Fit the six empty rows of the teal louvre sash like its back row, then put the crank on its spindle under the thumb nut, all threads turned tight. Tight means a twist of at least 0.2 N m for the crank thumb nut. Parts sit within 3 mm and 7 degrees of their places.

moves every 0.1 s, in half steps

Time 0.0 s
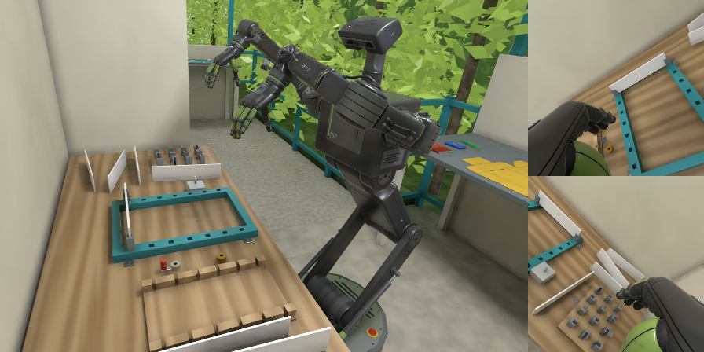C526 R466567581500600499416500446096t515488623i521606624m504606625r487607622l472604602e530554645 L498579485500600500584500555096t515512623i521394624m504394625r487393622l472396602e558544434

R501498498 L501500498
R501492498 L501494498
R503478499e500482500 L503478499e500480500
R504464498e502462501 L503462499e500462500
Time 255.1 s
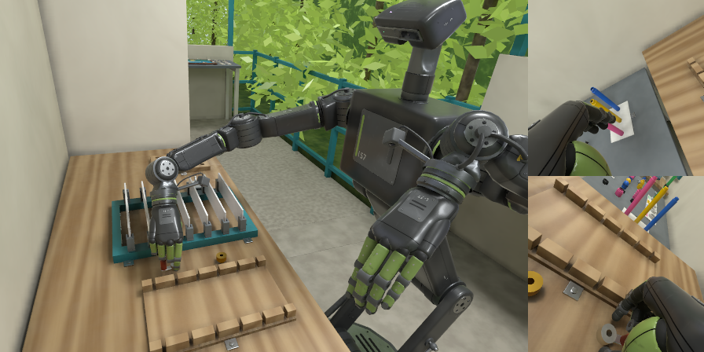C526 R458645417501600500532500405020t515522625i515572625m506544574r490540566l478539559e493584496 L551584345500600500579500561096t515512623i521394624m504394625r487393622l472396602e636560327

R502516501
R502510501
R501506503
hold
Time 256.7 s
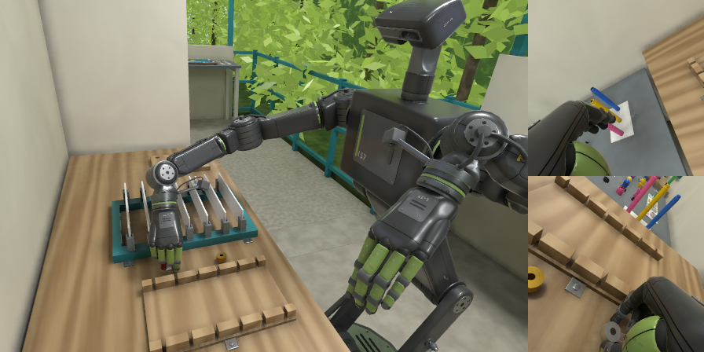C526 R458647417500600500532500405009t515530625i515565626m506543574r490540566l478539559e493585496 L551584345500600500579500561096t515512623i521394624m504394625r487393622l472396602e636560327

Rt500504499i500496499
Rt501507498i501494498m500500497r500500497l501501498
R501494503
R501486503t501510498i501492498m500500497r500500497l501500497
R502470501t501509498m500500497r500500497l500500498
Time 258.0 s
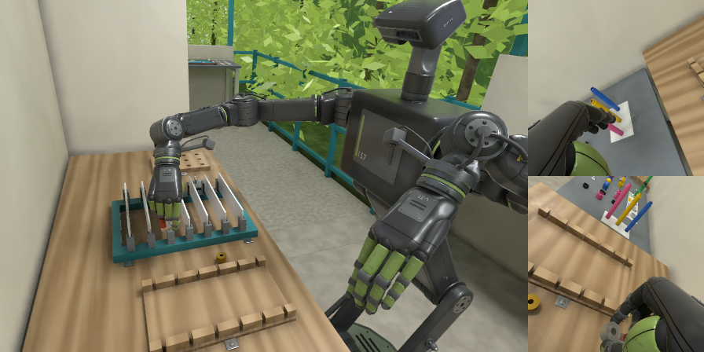C526 R457621426500600500517500402008t514531625i515565626m507544566r490541559l479541554e491572513 L551584345500600500579500561096t515512623i521394624m504394625r487393622l472396602e636560327

R495496583500536500500
R494498585500538500500
R496500584501538498500
R495498583501538498500
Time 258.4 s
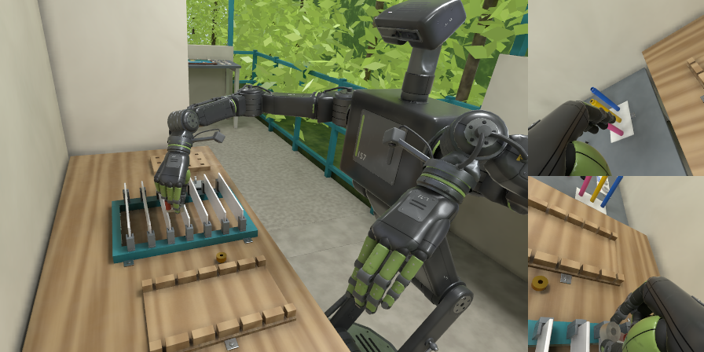C526 R455621444500600500489500401008t514531625i515565626m507544566r490541559l479541553e495569533 L551584345500600500579500561096t515512623i521394624m504394625r487393622l472396602e636560327

R495498583500538500500
R495500583500538500500
R494500585500538500500
R494498585501538498500e542484562
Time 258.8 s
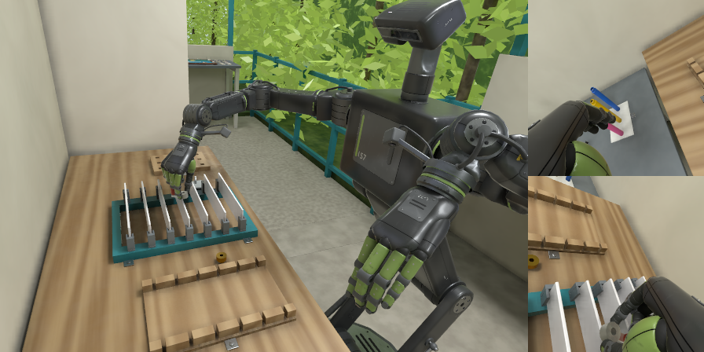C526 R453621463500600500461500408008t514531625i515565626m507544566r490541559l479541553e504568549 L551584345500600500579500561096t515512623i521394624m504394625r487393622l472396602e636560327

R495498583501538498500
R495498583500538500500
R495502583500538500500
R495500583501538498500
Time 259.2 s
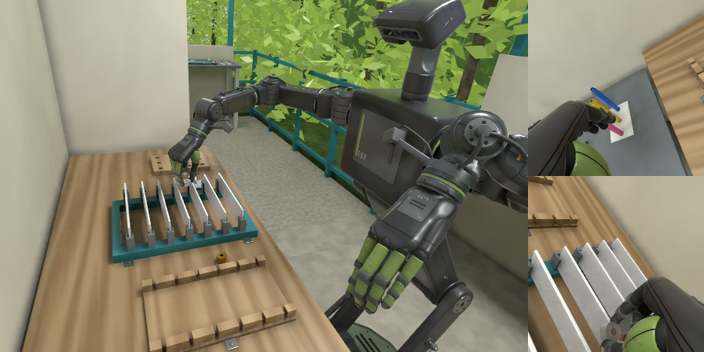C526 R451621481500600499436500423008t514531625i515565626m507544566r490541559l479541553e513566560 L551584345500600500579500561096t515512623i521394624m504394625r487393622l472396602e636560327

R495500583501538498500
R493500582502538501500
R493498582502536501500
R495498583500536500500
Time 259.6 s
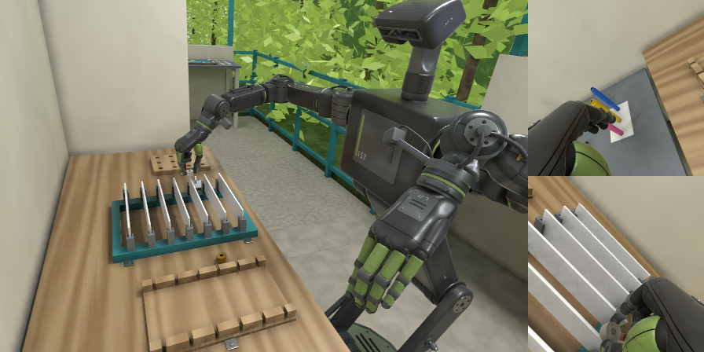C526 R449621499500600500417500445008t514531625i515565626m507544566r490541559l479541553e522565568 L551584345500600500579500561096t515512623i521394624m504394625r487393622l472396602e636560327

R495500583500538500500
R495506576500536500500
R494516566501530498500
R496528553503524499500
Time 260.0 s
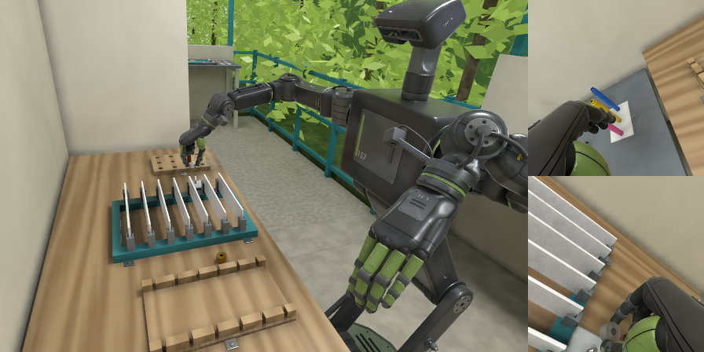C526 R447622516501600499405500468008t514531625i515565626m507544566r490541559l479541553e530564573 L551584345500600500579500561096t515512623i521394624m504394625r487393622l472396602e636560327

R498536535502516501500
R499534519500508500500
R500528507500504500500
R500518500
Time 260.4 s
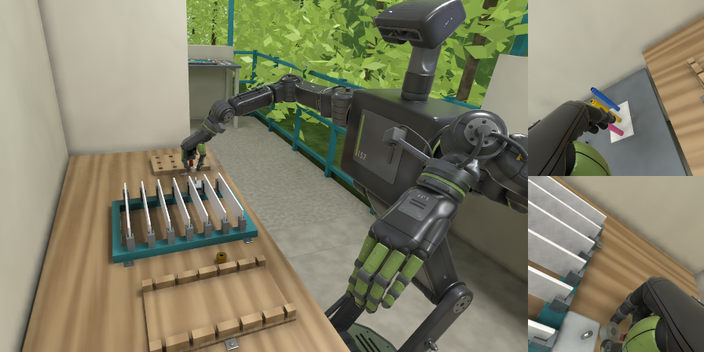C526 R447630521501600499403500476008t514531625i515565626m507544566r490541559l479541553e531565573 L551584345500600500579500561096t515512623i521394624m504394625r487393622l472396602e636560327

hold
hold
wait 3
R499498497
hold
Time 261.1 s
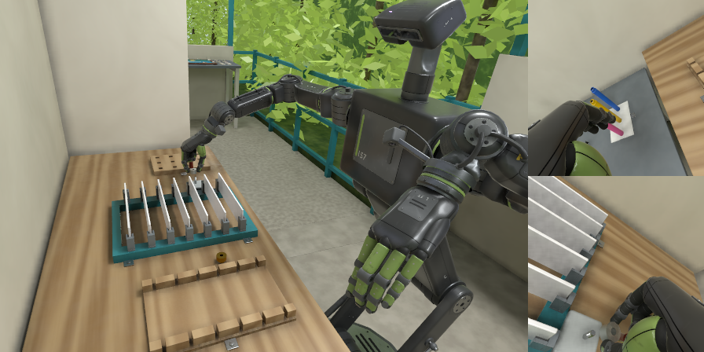C526 R447631520500600499403500476008t514531625i515565626m507544566r490541559l479541553e530565573 L551584345500600500579500561096t515512623i521394624m504394625r487393622l472396602e636560327

hold
hold
R503500495503494502500
R507502490507488504500
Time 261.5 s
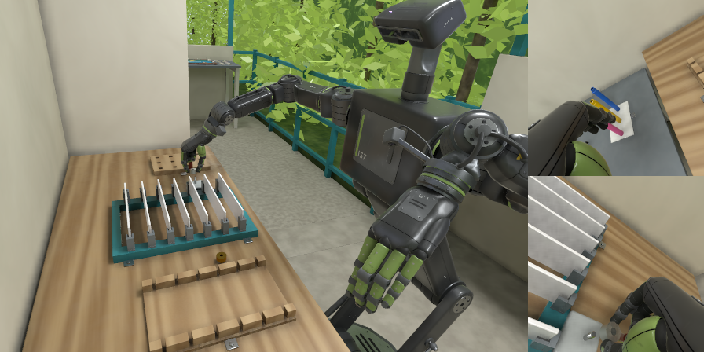C526 R447631520499600501404499474008t514531625i515565626m507544566r490541559l479541553e530565573 L551584345500600500579500561096t515512623i521394624m504394625r487393622l472396602e636560327

R513502485511482505500
R517504482513480506500
R512506486510484507500
R506510492505492503500
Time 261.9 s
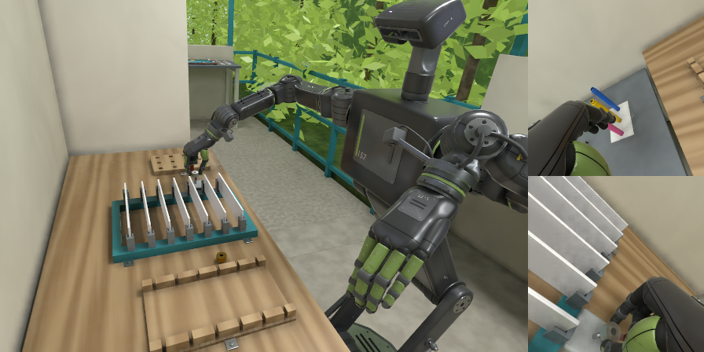C526 R449632517494599508408498462008t514531625i515565626m507544566r490541559l479541553e530565573 L551584345500600500579500561096t515512623i521394624m504394625r487393622l472396602e636560327

R502514497
R501518498
R502520501
R502522501
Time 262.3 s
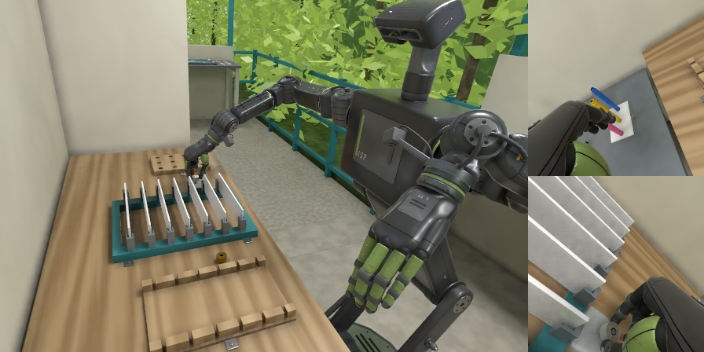C526 R450636517494600508408498461008t514531625i515565626m507544566r490541559l479541553e529566573 L551584345500600500579500561096t515512623i521394624m504394625r487393622l472396602e636560327

R500520500
R500514500
hold
hold
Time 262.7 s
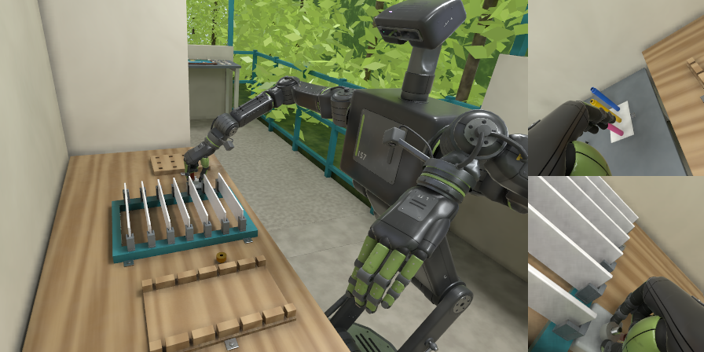C526 R450639517494600508408498461008t514531625i515565626m507544566r490541559l479541553e529566572 L551584345500600500579500561096t515512623i521394624m504394625r487393622l472396602e636560327

R500498500
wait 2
R500500500502510501500
R500500500502522501500
R501498498500526500500
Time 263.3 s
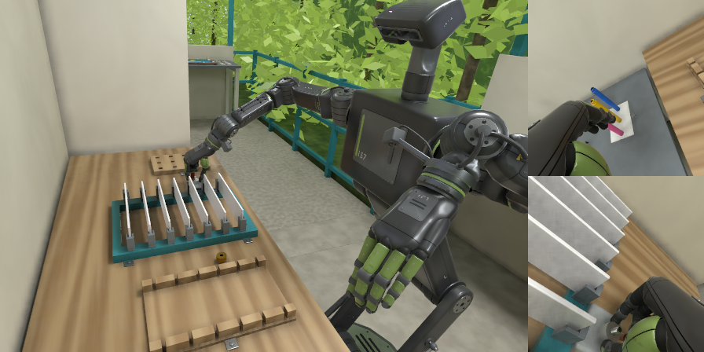C526 R449639517495599509404498471008t514531625i515565626m507544566r490541559l479541553e528567572 L551584345500600500579500561096t515512623i521394624m504394625r487393622l472396602e636560327

R501498498500524500500
R500500500500516500500
hold
hold
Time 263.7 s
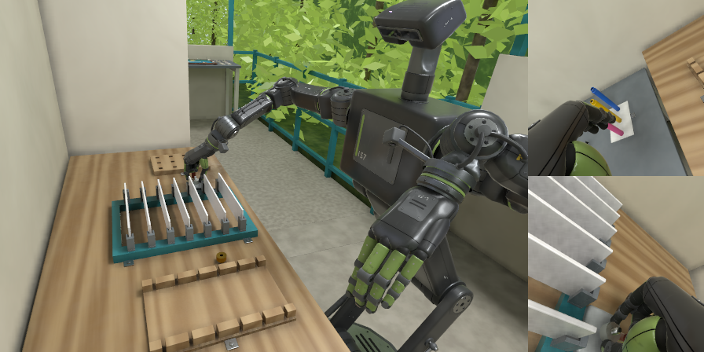C526 R449639517496599509402497481008t514531625i515565626m507544566r490541559l479541553e527567571 L551584345500600500579500561096t515512623i521394624m504394625r487393622l472396602e636560327

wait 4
R503500499
hold
R502500501
hold
Rt501506499i501493499
Rt500502500i500498500
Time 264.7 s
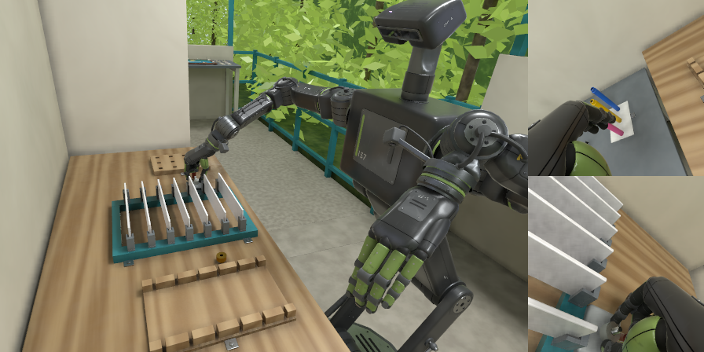C526 R450639516496599509402497480008t514531625i515565626m507544566r490541559l479541553e527567571 L551584345500600500579500561096t515512623i521394624m504394625r487393622l472396602e636560327

Rt500499500i500501500
Rt500497500i500503500
Rt500495499i500505499
Rt500491499i500507499m500499503r500500502l500499502
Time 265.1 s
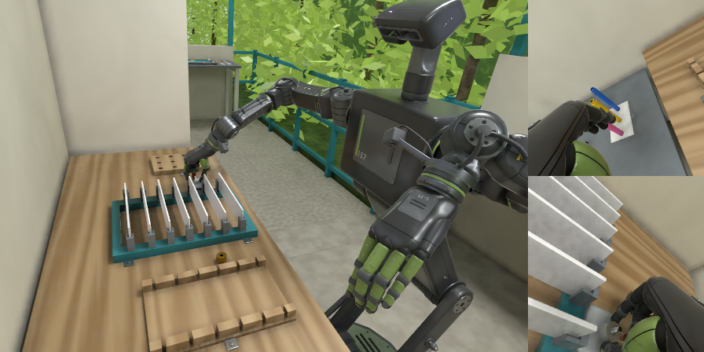C526 R450639517496599509402498480014t514527625i515569626m507544566r490541559l479541554e527567571 L551584345500600500579500561096t515512623i521394624m504394625r487393622l472396602e636560327

Rt501491499i500504499m500498504r500500504l500498503
Rt501496500i500501500m500500506
Rm500501505r499500503l501499503
R500496500t500502500
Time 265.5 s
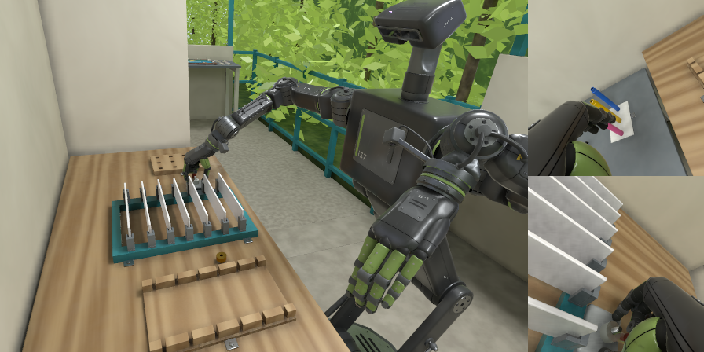C526 R450639517496599509402498480021t515521624i515572625m507543573r490541563l479539557e527567571 L551584345500600500579500561096t515512623i521394624m504394625r487393622l472396602e636560327

R500490500i500499500r500500502
R500478500t500501500m500500501r500500502l500500501
R501466498l500500501
R501450498r500499501
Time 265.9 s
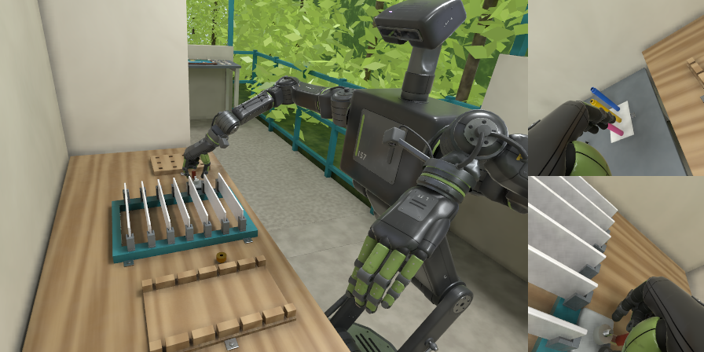C526 R450633517495599509402497480019t515523624i515571625m507543574r490541565l479539559e528566572 L551584345500600500579500561096t515512623i521394624m504394625r487393622l472396602e636560327

R501440498l500501501
R501440498
R501446498
R500458500
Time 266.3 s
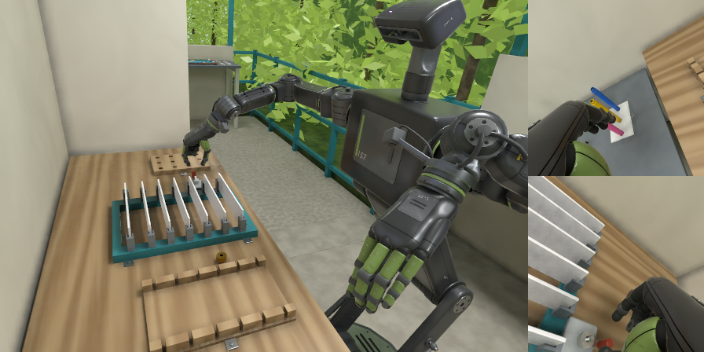C526 R450621516495599509402497481019t515523624i515571625m507543574r490540566l479539560e529565573 L551584345500600500579500561096t515512623i521394624m504394625r487393622l472396602e636560327

R500474500
R500488500
hold
R500498500
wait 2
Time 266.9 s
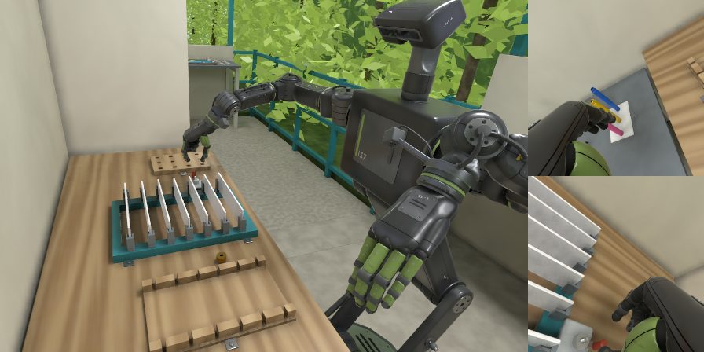C526 R449618517495599510402497481019t515523624i515571625m507543574r490540566l479539560e530564573 L551584345500600500579500561096t515512623i521394624m504394625r487393622l472396602e636560327

Rt500496501i500505501m499500505
Rt500486502i502516502m499504521
Rt500474501i505525501m497525543
Rt500471498i505527498m499549545
